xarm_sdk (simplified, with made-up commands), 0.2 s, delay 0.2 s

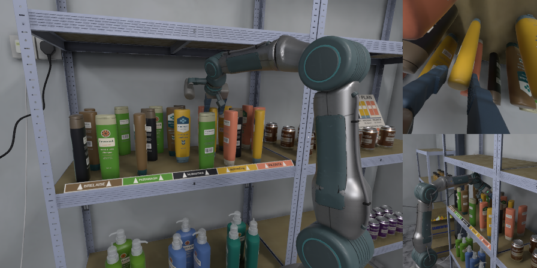R 616 107 1218, 69 -10 -71, 15 99 1, 45. Base. Camera -294 428 1333, 93 -30 -22, -30 -95 1
arm.set_servo_cartesian([615.5, 107.0, 1217.8, 179.5, 44.5, 171.3])
arm.set_gripper_position(429)
base.move(0.0, 0.0, 0.0)

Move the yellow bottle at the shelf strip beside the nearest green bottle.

arm.set_servo_cartesian([578.6, 110.3, 1258.2, 180.1, 53.0, 171.0])
base.move(0.0, -0.2, 0.0)
